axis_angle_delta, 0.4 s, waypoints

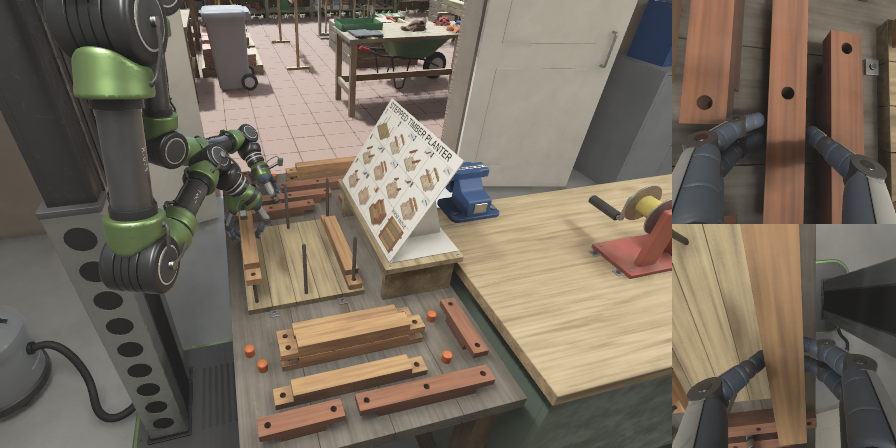R 225 -1 946, -3 0 -100, -100 0 3, 31, tips 0 -24 144, 12 24 147, -12 24 147. L 344 318 850, 41 -12 -91, -5 -99 11, 43, tips 0 31 146, 12 -29 146, -12 -29 146. Base. Camera 230 -921 1626, 21 78 -59, 97 -25 1

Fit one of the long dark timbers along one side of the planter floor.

right position: -0.1 0.0 -1.8; gripper: 1.6; thumb: 0.0 3.1 -1.5; index: 0.0 -2.9 -1.2; middle: 0.0 -2.8 -1.2
left position: -0.1 0.0 0.2; gripper: 3.5; thumb: 0.0 -0.5 0.0; index: 0.0 0.4 0.0; middle: 0.0 0.4 0.0
